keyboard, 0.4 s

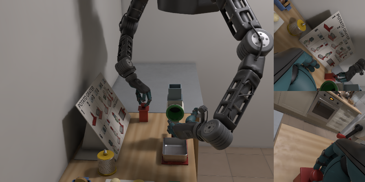R 5 643 1433, -1 100 0, 82 1 -57, 21, tips 15 29 124, 24 64 125, 6 65 125, -10 41 62. L 149 508 992, 12 0 99, 86 -50 -10, 94, tips 15 8 124, 21 -101 126, 4 -102 126, -13 -102 122. Base. Camera 749, -2 37 93, 100 5 0

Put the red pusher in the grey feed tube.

R> d9 r57 s15 e1 x15 thumb 1 3 -1 index 0 -3 -1 middle 0 -1 -1 ring 0 0 -2
